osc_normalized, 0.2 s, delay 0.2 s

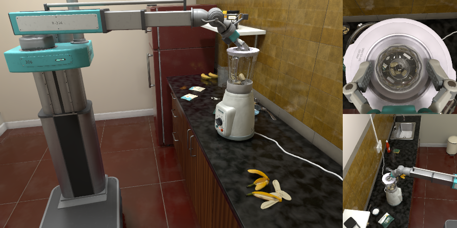R 254 923 451, 5 72 -70, 100 -4 3, 69. Camera 1307 373 660, -89 17 -42, 20 98 -3

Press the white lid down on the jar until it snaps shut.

[0.000, 0.000, 0.009, 0.000, 0.000, 0.000, -1.00]
